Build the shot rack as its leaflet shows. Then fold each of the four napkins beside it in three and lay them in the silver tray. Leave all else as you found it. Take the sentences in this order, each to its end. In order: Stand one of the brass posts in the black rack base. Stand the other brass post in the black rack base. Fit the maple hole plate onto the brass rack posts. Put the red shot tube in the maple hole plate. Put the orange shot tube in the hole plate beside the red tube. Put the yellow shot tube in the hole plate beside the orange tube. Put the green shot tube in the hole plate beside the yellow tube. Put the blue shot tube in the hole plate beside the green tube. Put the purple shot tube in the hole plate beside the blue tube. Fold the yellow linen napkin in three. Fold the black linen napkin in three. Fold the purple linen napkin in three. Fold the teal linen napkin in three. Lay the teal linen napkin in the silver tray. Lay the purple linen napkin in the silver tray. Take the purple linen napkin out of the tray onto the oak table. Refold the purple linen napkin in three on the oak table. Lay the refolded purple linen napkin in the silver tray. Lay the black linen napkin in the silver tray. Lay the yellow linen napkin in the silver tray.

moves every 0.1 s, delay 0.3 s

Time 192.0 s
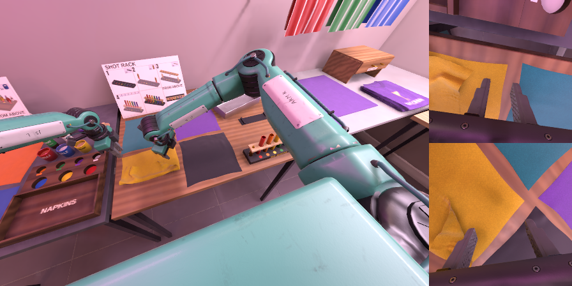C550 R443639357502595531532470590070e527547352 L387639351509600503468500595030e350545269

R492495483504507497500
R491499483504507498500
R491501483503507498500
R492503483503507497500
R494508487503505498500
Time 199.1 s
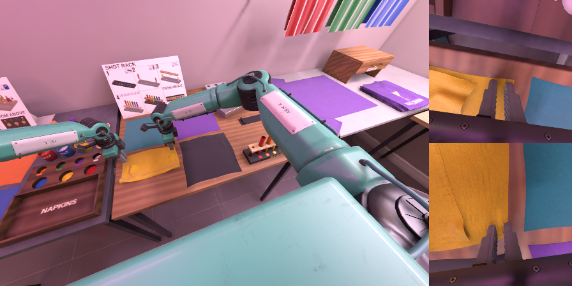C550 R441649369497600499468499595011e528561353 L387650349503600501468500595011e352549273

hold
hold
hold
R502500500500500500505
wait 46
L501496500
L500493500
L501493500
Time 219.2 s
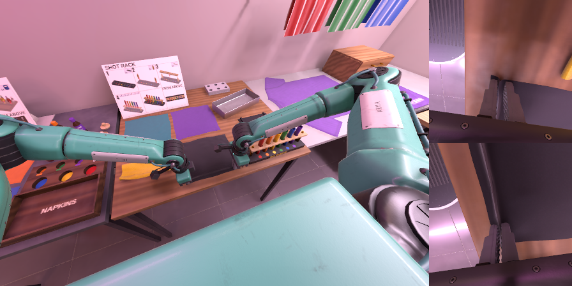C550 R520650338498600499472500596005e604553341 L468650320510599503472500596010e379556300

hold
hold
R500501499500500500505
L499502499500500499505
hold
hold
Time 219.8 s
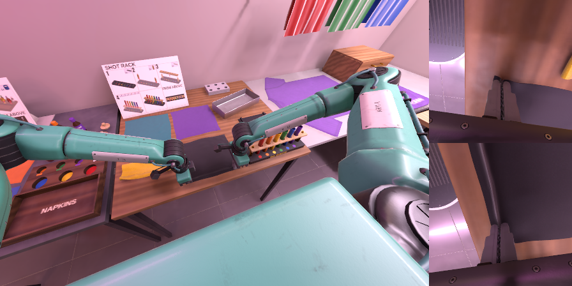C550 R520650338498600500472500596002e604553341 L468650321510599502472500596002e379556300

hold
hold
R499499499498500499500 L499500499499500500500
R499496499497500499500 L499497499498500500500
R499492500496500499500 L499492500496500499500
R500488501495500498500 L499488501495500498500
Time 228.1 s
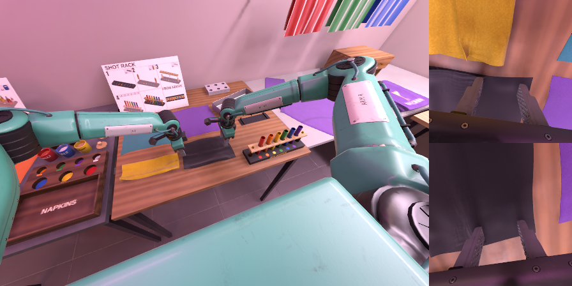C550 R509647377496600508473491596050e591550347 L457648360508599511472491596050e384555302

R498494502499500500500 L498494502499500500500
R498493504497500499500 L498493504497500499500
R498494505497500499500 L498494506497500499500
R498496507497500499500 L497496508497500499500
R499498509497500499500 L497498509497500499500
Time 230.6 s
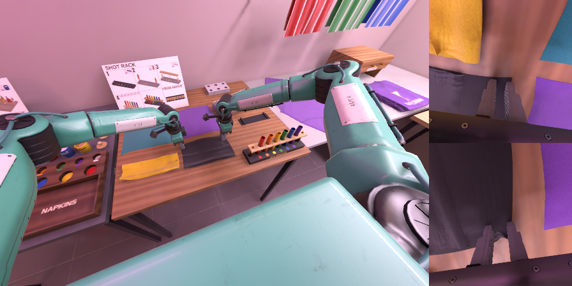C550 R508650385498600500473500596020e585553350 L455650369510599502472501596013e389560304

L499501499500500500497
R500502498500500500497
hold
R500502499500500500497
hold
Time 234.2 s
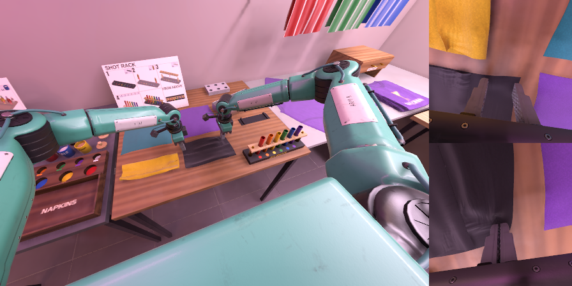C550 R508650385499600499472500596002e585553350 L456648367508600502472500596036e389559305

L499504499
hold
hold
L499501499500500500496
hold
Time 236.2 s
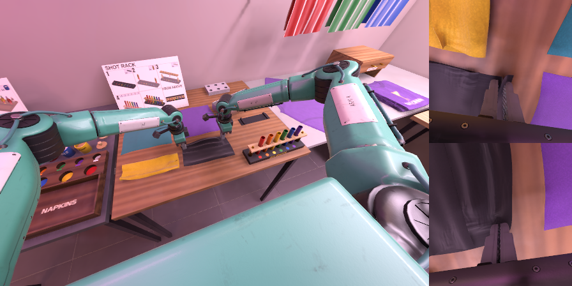C550 R508650385499600500472500596002e585553350 L457650368508600502472501596008e391560306

hold
hold
L499501498500500500505
hold
hold
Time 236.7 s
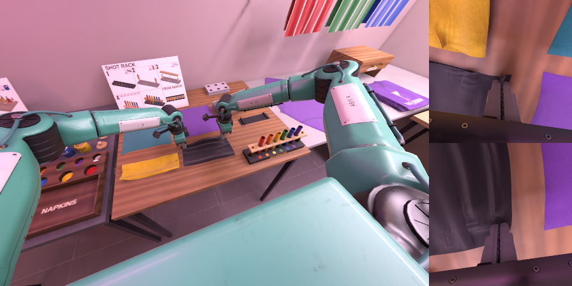C550 R508650385499600500472500596002e585553350 L457650368508600502473501596002e391560306

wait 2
R500500498501500501500 L499499499501500500500
R500498498502500501500 L500497499503500500500e498495499
R501494498504500501500e502495499 L500493498504500501500
R501489497505500502500e504489498 L500489496505500501500
R500486495506500502500e507490497 L500487495507500501500
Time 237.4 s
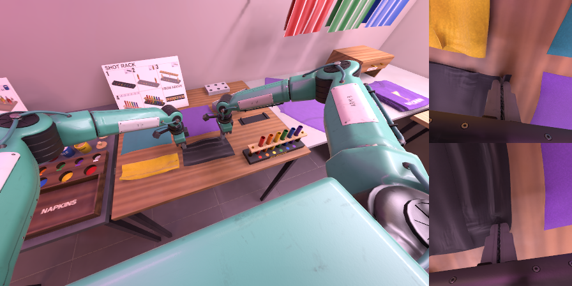C550 R508649385498600500472499596002e585553350 L457650367508600503473499596002e390560305

R501487493508500502500e509494496 L501488494508500502500
R502487492508500502500e511492495 L502487493508500503500
R503488491508500502500 L502488492508500502500
R502490490508500503500 L502490491508500502500
R502491488508500503500 L502491490507500502500
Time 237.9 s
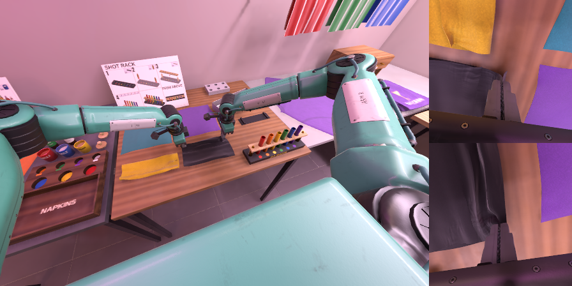C550 R509644383495599512473487595002e590548348 L458644366505599515473487595002e388552304

R503493487507500502500 L503493489508500502500
R504495487508500502500 L503494488508500503500
R504496486508500502500 L503497487508500503500
R504498486508500502500 L503498487508500502500
R504501486508500502500 L502501487508500502500
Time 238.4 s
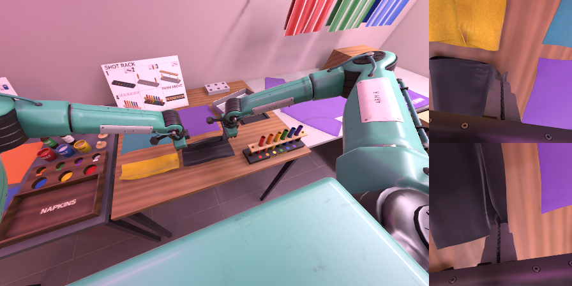C550 R510639378491596525473474593002e597545344 L459640362502596528473474593002e386545302

R503502486508501502500 L502502488508500502500
R503504487508501503500 L504504488508500502500e502503502
R503505488507500503500 L504506489507500502500e504504503
R503506490507500502500 L502507490507500502500e504506503
R502506492506500501500 L501506492506500502500
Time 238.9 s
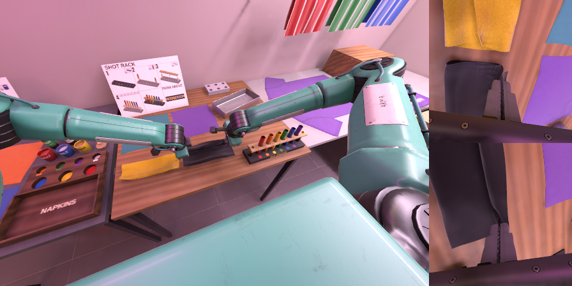C550 R512639370487590541475457587002e602548341 L461640355498590544475457587002e386543302

R501505493504500501500 L500504495505500501500
R500503495503500501500 L500503496503500501500
L500501497
hold
hold
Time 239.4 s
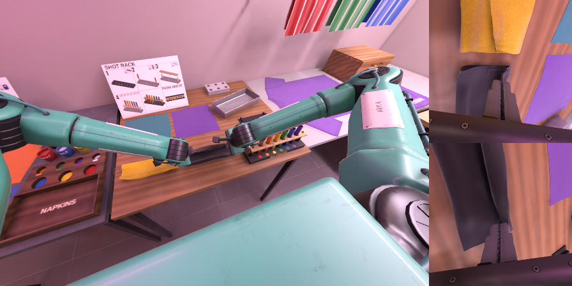C550 R514643366484585550477448582002e605553340 L462643351496585553476448582002e387546303

R500498499498500499540 L499499499498500499540
R500497499495500498540 L499498499495500498540
R500496499492500497540 L499496499492500497536
R499495499489500496525 L500495499489500496500
R499494499487500496500 L500494499487500496500
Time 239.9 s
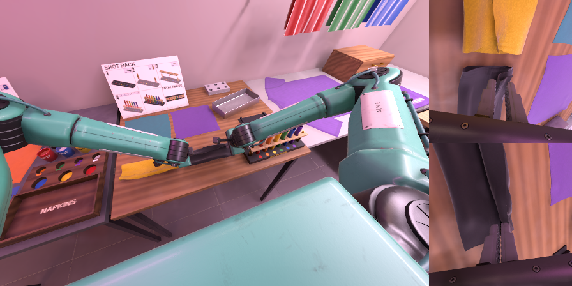C550 R514643366484586548476449583014e605553340 L462643351496586552476449583025e387546303

R499493499487500496500 L500493499487500496500
R500494499490500497500 L500494499490500497500
R499496499494500498500 L499496499494500498500
R499498499497500499500 L499498499497500499500
hold
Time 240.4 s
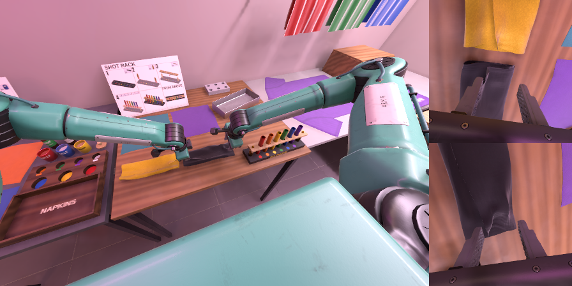C550 R514640366490595529474470592050e603548341 L462641351501595532473470591050e386543302

L500499498
hold
R500499498
hold
B503499500
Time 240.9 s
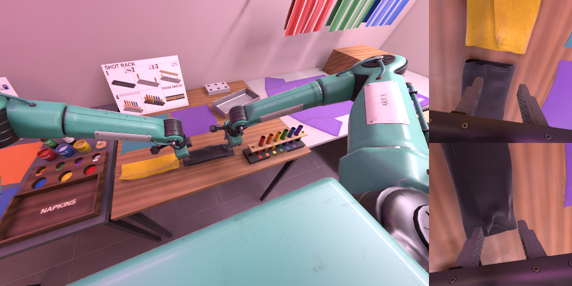C550 R514640366491597525474474593050e602547341 L462640351503596528473474593050e385543302

B511497502
L499500500 B521495505
B532492507
B541490508
B547489510
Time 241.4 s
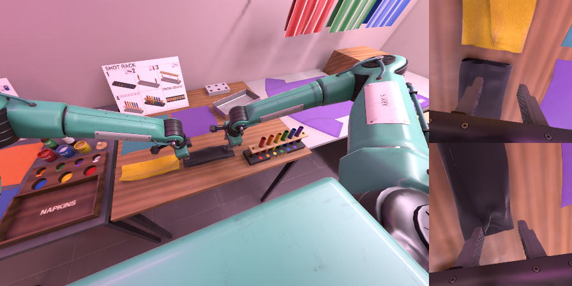C549 R514639367491596525474473593050e602547341 L462640352502596528473473593050e385543302

B550488511
B550488511
B547488510
B542490509
B535492508
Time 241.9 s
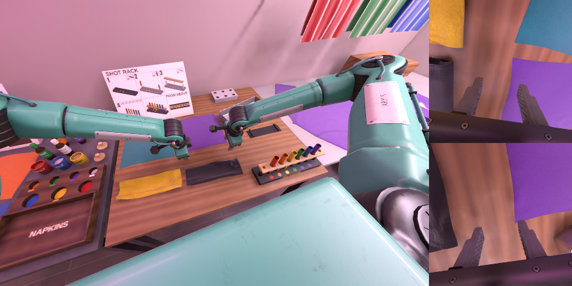C550 R514640366491597525474474593050e602547338 L462640351503596528473474593050e386543299

B525494506
B514496503
hold
hold
hold
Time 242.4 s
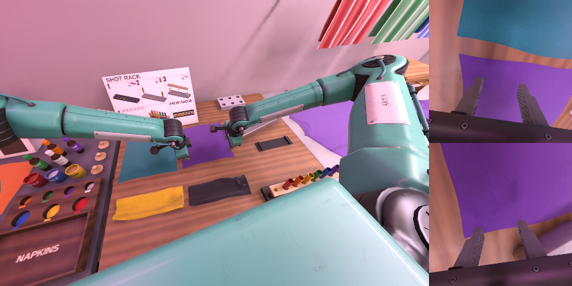C550 R514640365491597525474474593050e602547339 L462640350503596528473474593050e386542300

hold
hold
hold
hold
hold
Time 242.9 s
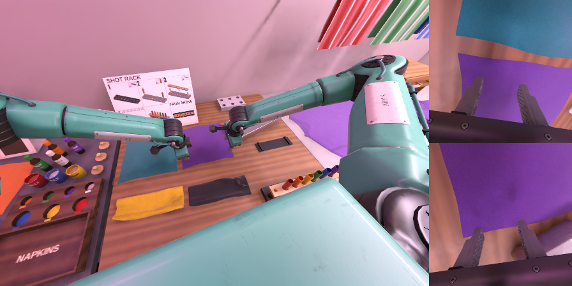C550 R514640366491596525474474593050e602547341 L462640351503596528473474593050e385543302

R500500497498500500485 L500500496498500500485
R500502495495500499500 L500502494495501499500
R500503492491501498500 L500504491492501498500
R500504490489501498500 L500505487490501498500
R501506489488501498500 L501506485488501498500
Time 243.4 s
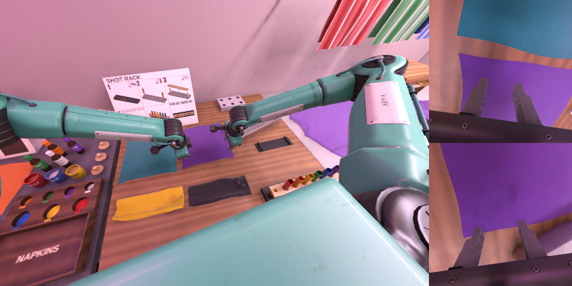C550 R514640365491597523474476593050e602547341 L462641350503597526473476593035e385543302

R502507489488501498500 L501506486488501498500
R501508491490501499500 L501508489491501498500
R500510494494500499500 L500510492494501499500
R500510496 L500511495496501499500
R500509498 L500511497
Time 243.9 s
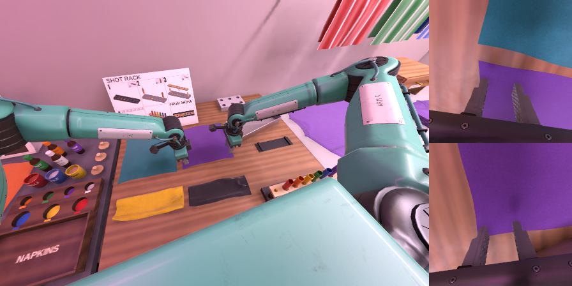C550 R514644361494600502475497597035e600548343 L463644344506600506475496597035e384547302

R500507499 L499508498500500500500
R500504499 L499505499
hold
hold
hold
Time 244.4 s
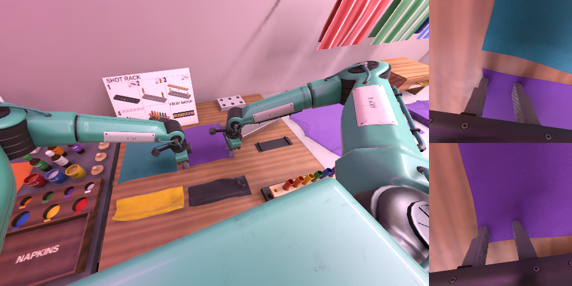C550 R515649360495600499475500597035e598551344 L463650342507600501476501597035e385552302

R499500499499501500496 L499501499500500500496
hold
R500501499500500500496 L500501499500500500496
hold
R500500498500500500496 L500501499500500500496
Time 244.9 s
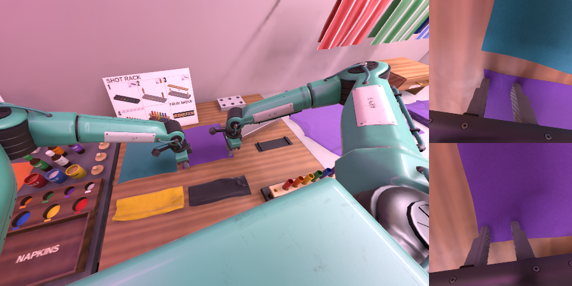C550 R514649360495600498476501597031e598551344 L463650343507600501476500597031e385552303

hold
R500500499500500500496 L499501499500500500496
hold
R499500499500500500496 L499501498500500500496
hold
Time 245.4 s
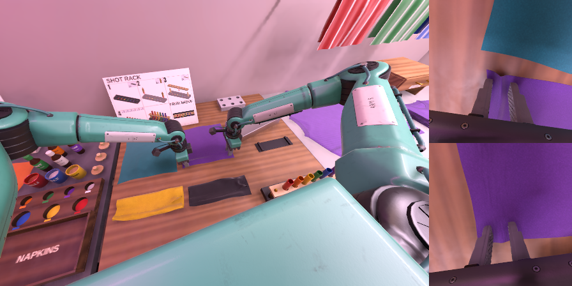C550 R515649360495600499476500597019e598551344 L463650343507600501476501597019e385552303

R500500499499500500496 L499501498500500500496
hold
R500500499500500500497 L499501499500500499497
hold
R500500498500500499497 L499501499500500500497
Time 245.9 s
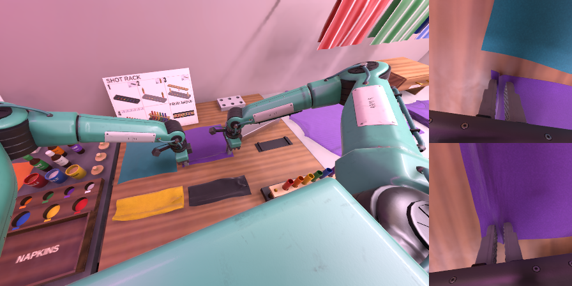C550 R514649360495600498475501597011e598551344 L463650343506600501476500597012e385552303

hold
R499501499500500500500
hold
L500501498500500500497
R500500499500500500505
hold
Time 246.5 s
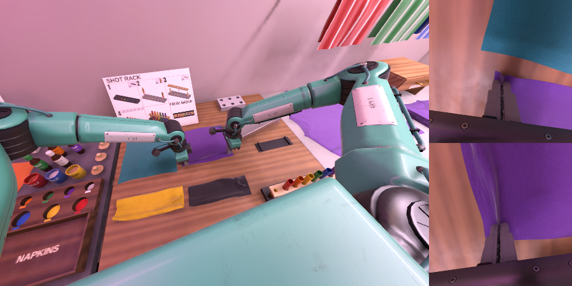C550 R514649360495600498475501597002e598551344 L463650343507600501476501597002e385552303

L499501499501500500505
hold
L499501499500500500500
hold
hold
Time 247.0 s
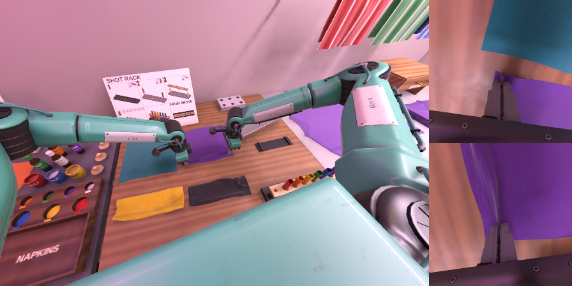C550 R514649360495600498475501597002e598551344 L463650343507600501476500597002e385552303

R500499499499500499500e496498502 L499499499499500499500
R500496499498500499500e495497502 L499497499498500499500
R499493500496500499500e496495502 L499493500496500499500
R499490501495500498500e493497503 L499490500494500499500
R499488502493500497500 L499488502493500498500
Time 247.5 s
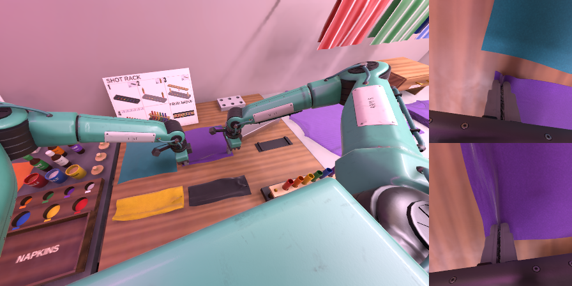C550 R514649360495600497475501597002e598551344 L463649343507600501476501597002e385552303

R499488503492500497500 L498488504492500497500
R498487505492500498500 L497487506492500498500
R497489506492500498500 L497489507492500498500
R498490507492500497500 L497490509492500498500
R497492508491500497500 L496491511491500498500
